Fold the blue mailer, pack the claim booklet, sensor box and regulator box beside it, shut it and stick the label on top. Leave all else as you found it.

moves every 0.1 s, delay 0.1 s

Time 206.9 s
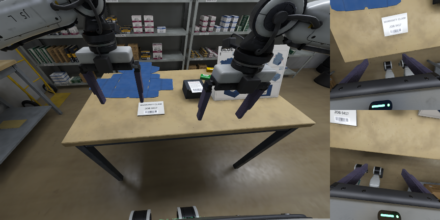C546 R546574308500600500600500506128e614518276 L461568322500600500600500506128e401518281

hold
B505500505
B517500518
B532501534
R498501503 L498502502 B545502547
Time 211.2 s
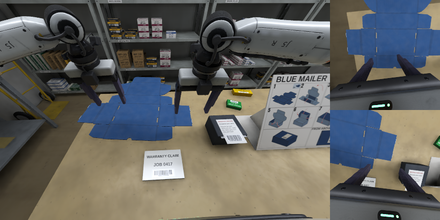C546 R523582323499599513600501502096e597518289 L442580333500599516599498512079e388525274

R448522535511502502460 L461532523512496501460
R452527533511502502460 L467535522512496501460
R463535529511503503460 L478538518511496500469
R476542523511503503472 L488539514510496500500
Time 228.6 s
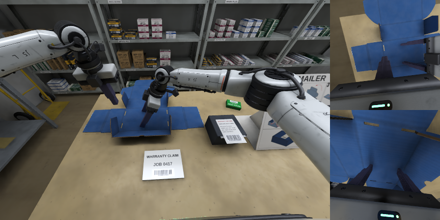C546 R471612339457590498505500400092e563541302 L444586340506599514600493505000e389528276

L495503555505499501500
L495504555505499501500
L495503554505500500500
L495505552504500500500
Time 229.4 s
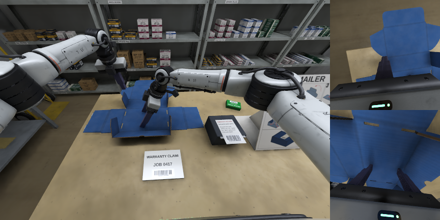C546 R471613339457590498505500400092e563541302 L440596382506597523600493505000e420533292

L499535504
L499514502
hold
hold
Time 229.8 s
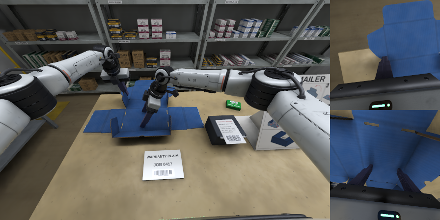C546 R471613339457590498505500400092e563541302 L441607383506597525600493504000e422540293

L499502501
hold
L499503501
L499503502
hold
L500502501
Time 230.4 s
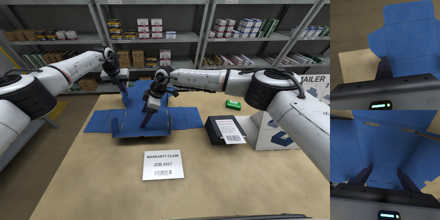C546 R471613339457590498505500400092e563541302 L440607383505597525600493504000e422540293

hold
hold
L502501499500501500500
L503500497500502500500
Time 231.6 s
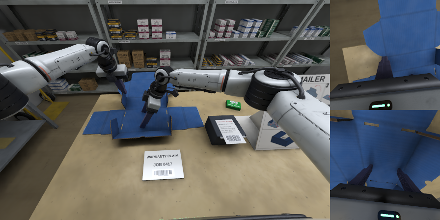C546 R471613338457590497507500400092e563541302 L441598376506597526600493503000e410536290

L501492475
L502495473496501500500
L501500471
L501503471
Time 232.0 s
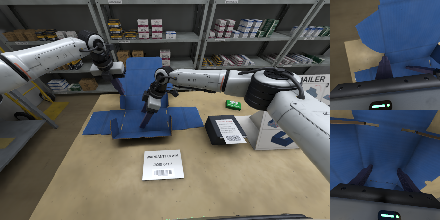C546 R471613338457590497507500400092e563541302 L442592366505597524600494503000e403532286

L501507472497500499500
L501511475
L500515481497500500500
R501510499 L500518487
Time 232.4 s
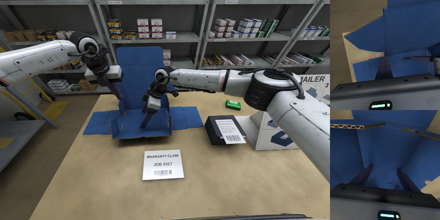C546 R471613339457590497507500400092e563541302 L443592356506597523600493503000e394532281

R502491499500501494500 L499517494
R504468499500501490500 L498516498
R505449500501500489500
R511448497501500488500 L498515501
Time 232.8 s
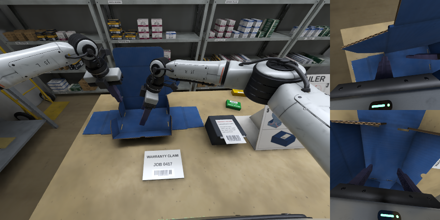C546 R472604338465594498506500400093e560536302 L443593353506597522600493503000e392532279

R524458491501501487500
R538471484501501486500
R548484480500500487500
R551492477499500488500
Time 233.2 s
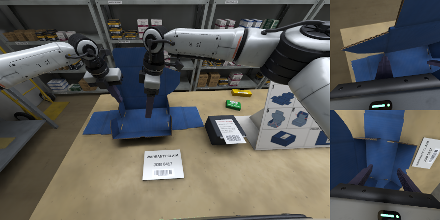C546 R484587332484599500505501400093e561521300 L443593353506597522600493503000e392532279

R553495476499500489500e533482490
R549496478500500489500
R531498487499500493500
R511501496
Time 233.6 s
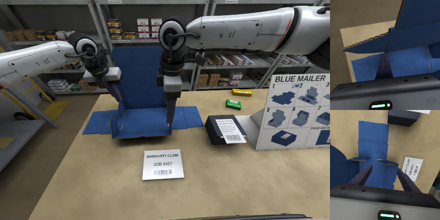C546 R503583323497600501504502400093e575512296 L443592353506597522600493503000e392532279

hold
hold
hold
hold
R499502502
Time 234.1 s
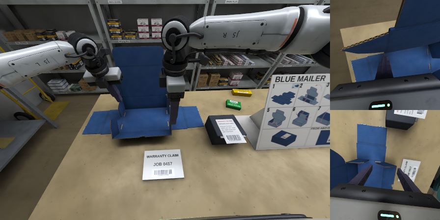C546 R506583322500600500504500400093e577512296 L443592353506597522600493503000e392532279

R499503503
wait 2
R499501502
hold
R499509502
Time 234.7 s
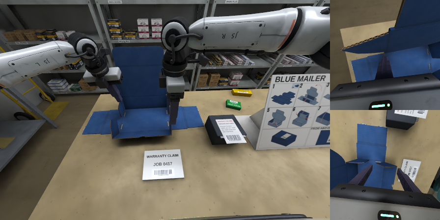C546 R506584322500600500504500400093e576512296 L443592353506597522600493503000e393532279

R500527502500498500500
R500533506500497500500
R499522514
R498507519
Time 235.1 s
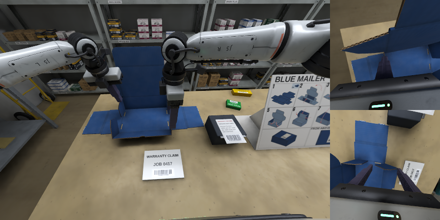C546 R506592323500600500507500400093e576516297 L443592353506597521600493503000e392532279

R498499520
R498499521
R498500522
R498502522
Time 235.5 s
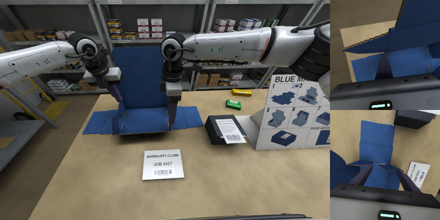C546 R506593330500600499507499400093e573518299 L443593353506597522600493503000e393532279

R498504522
R499506521
R499508518
R499510514
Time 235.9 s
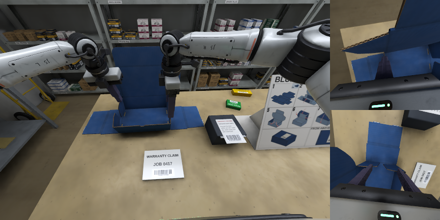C546 R505593339499600499507499400093e569520300 L443593353506597522600493503000e393532279

R499511510
R500513507
R500512504500500499500
hold
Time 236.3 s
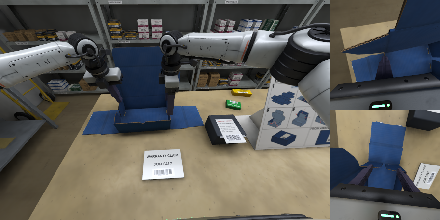C546 R505593342499600500507500400091e567521300 L443593353506597522600493503000e393532280

hold
hold
L493492500
R501513503 L484474496498500501500
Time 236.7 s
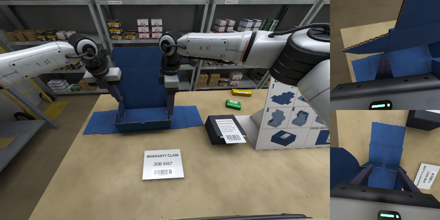C546 R505593342500600500507500400091e566521301 L443593353506597522600493503000e393532280

L468480489499499501500
L451503481498498502500
R501514500 L441518477497498502500
L440519477497499502500e470506466
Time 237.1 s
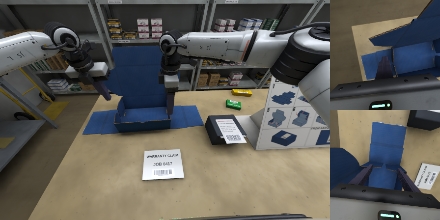C546 R504593343499600501507501400092e567521300 L429587347504598520600495504000e385530272

R501515500 L442520477497499502500e473504464
L445523479497498502500
R501516500 L455537484497498502500
L469549491497498502500
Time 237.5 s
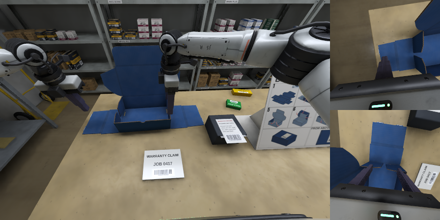C546 R505593343500600502507502400091e567521300 L404595337501599517600498507000e373533258

L484543497
L496529500
L504517502
L508510502
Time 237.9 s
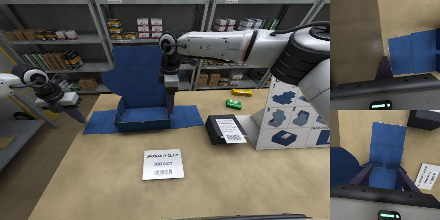C546 R504593343500600502507502400091e567521300 L396612334499599514600500508000e371538254

L508504502
L510503502
L509500502500500499500
L506495502500499497500
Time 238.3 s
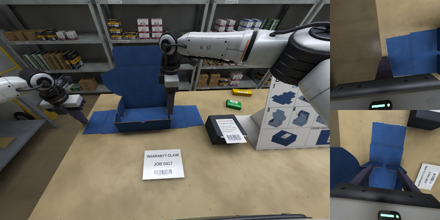C546 R505593343500600502507502400091e567521300 L398613334498599514600500509000e372539256

L505490503500497493500
L506487503500494489500
L507486503500491485500
L509485503500489483500
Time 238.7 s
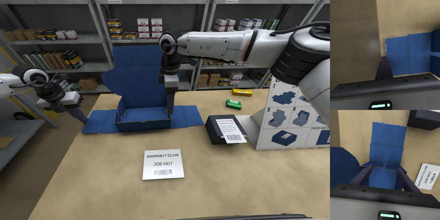C546 R505593343500600502507502400091e567521300 L399610334506599514599492514000e371538254

L512485504499488480500
L515485504498487479500
L518488505496487480500
L521493505496488483500
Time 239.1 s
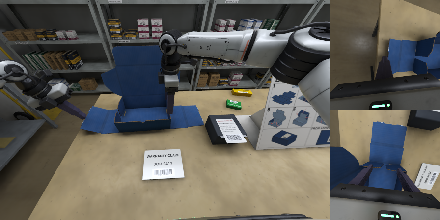C546 R505593343500600502507502400091e567521300 L402603334529594516589468531000e369539250

L524500505497493489500
L524506504
L521511503
L518512503
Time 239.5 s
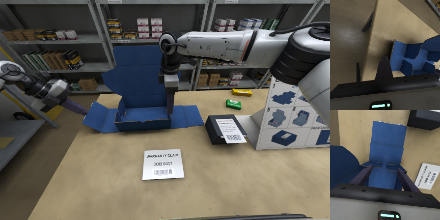C546 R504593343499600502507502400091e567521300 L409601335542589516579456542000e370540251

L515499503502504500500e501497502
L515483503504508501500e501491503
L522474503505511502500
L530473503506513502500
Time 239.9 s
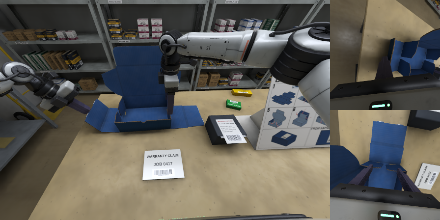C546 R505593343500600502507502400091e567521300 L416601336542589516582455536000e370539252

L535475503506514503500
L539479504505514504500
L542485504505514504500
L541491504505513504500
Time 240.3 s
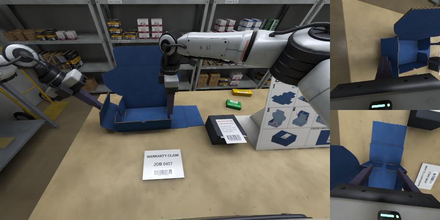C546 R504593343499600502507502400091e567521300 L430589337540590517589457516000e373536258

L526497502503509503500
L510500501
hold
hold
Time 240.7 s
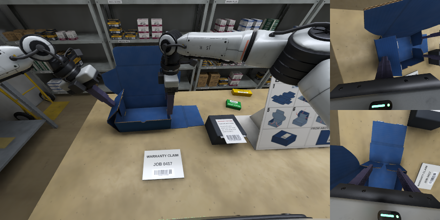C546 R504593343499600502507502400091e566521300 L441586338539591517592461502000e377535263

hold
R502516499498500499490 L500503501499500500540
L500503501499500500540
L499503501500500500540
L499502501500500500540
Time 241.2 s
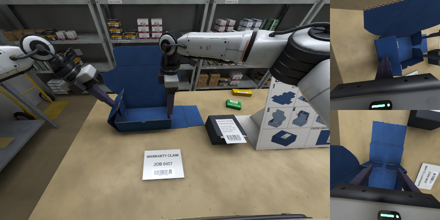C546 R504593343499600501507502400091e566521300 L441586338539591517592460502000e377535263

L500502501499500500540
L500502501499501500527
hold
hold
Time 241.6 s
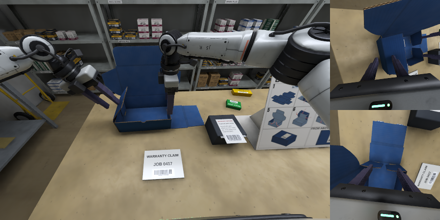C546 R504593343499600501507501400091e566521300 L441586338539591516592460502050e377535263

hold
hold
L501502502
R502515500 L505507504
R502516500 L510513507
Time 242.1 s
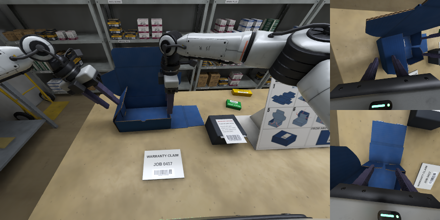C546 R504594343499600501507501400080e566521300 L442587338539590516592460501050e377535263

L512518507
L512518505
L511517503
L511516502500500501500
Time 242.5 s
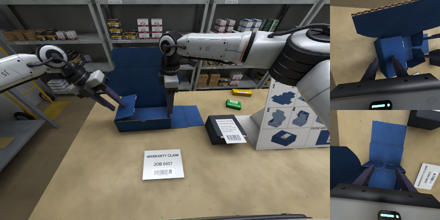C546 R504594343499600501507501400080e566521300 L446592339540590516592460501050e379537266

L509517501499499507500e509496510
L505518501498498514500
L502519502498498518500
L499522502498497519500
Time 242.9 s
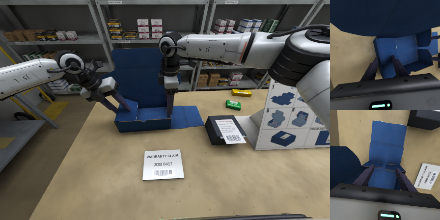C546 R504594343499600501507501400080e566522300 L449599339527595515596472503050e382537270

L495521502499497519500
L491519502498498518500
L489514502495499511500
L490510501493499504500
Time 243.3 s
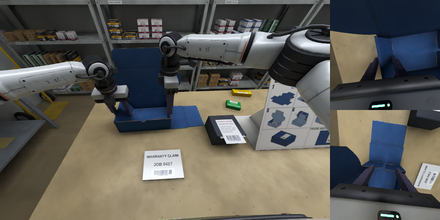C546 R504594343499600501507501400080e566522300 L447607339501599513600498507050e392535279

L494507501495500501500
hold
hold
hold
L499502502500500500460
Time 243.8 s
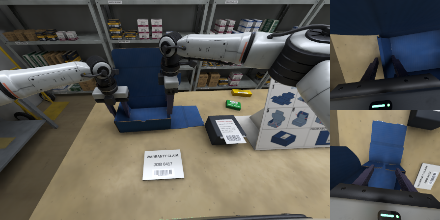C546 R504594343499600501507501400080e566522300 L445609339499600507600500507050e394535281

L499502502499500500460
L499502502499500500460
L500501502
L499501501500500501460
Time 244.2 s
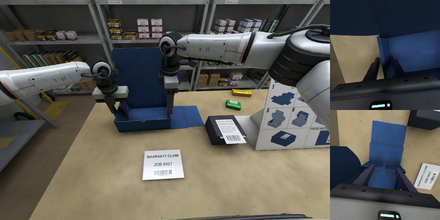C546 R504594343499600501507501400080e566522300 L446609339501600507600499507031e394535281

hold
hold
hold
hold
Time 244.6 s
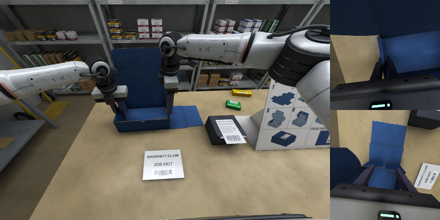C546 R504594343499600501507501400080e566522300 L445608339500600507600499508014e394535280

hold
R503516499
hold
hold
R504491499499498499460
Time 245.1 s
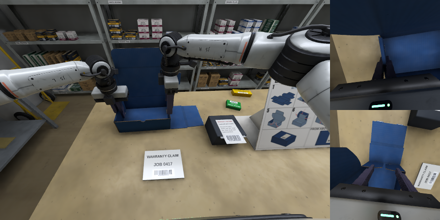C546 R504594343499600501507501400080e566522300 L444608339499600507600501508008e394535281

R508471500499494499460
R520472502501483499460 L501503500500500500500
R535493503502472498460
R544508505502467498460
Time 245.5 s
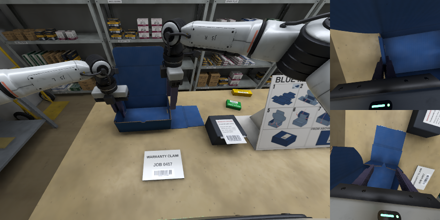C546 R509586343500600501519501402076e570518298 L445608339499600507600500508008e394535280

R545512505502466497460e537504491
R544513505503466497460e535504490
R543513505503466498500e535506489
R543513505502466498500
